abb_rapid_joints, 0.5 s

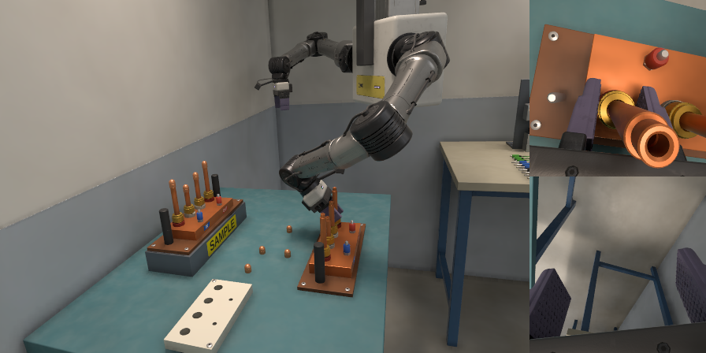R joints 5 103 -12 138 -87 76 -135, 308 -398 323, 0 0 -100, 0 -100 0, 94. L joints 62 44 -102 105 85 -98 37, 321 262 75, -57 31 -76, 47 88 0, 31. Torso joints 500. Base. Camera 675 1198 519, -16 -94 -30, -98 19 -8
T_ROB_R: MoveAbsJ [4.6,102.6,-12.4,137.6,-87.0,75.6,-134.6], vmax, fine, tool0;
T_ROB_R: g_MoveTo 94.0;
T_ROB_L: MoveAbsJ [61.7,43.8,-102.4,104.5,85.4,-97.7,37.4], vmax, fine, tool0;
T_ROB_L: g_MoveTo 30.8;
Set_torso [499.7];
Set_base [0.0,0.0,0.0];

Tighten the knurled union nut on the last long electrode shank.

T_ROB_R: MoveAbsJ [4.8,102.7,-12.6,137.6,-87.0,75.5,-134.7], vmax, fine, tool0;
T_ROB_L: MoveAbsJ [68.8,36.0,-121.1,118.9,53.9,-103.9,5.4], vmax, fine, tool0;
T_ROB_L: g_MoveTo 20.8;
Set_base [0.2,-0.1,0.0];
